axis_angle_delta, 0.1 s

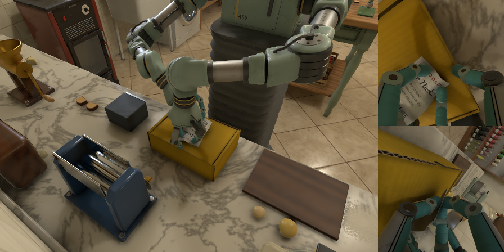R 469 -3 120, 2 83 -56, 1 56 83, 0, tips 0 -7 147, 6 5 146, -5 5 147. L 565 4 104, 3 -1 -100, 100 2 3, 38, tips 0 27 146, 23 -13 146, -23 -12 146. Base. Camera 948 294 662, -57 -40 -72, -56 83 -3

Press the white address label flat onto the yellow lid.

right position: 0.0 0.0 0.0; rotation: -0.93 0.37 -0.04 0.1; gripper: 0.3; thumb: 0.0 1.4 -0.8; index: -1.5 -1.0 -1.0; middle: 1.5 -1.1 -1.1
left position: 0.0 0.2 -0.7; rotation: 0.99 -0.07 -0.08 0.3; gripper: 3.8; thumb: 0.0 0.0 0.1; index: 0.0 0.0 0.0; middle: 0.0 -0.1 0.1
base: 0.0 0.0 0.0
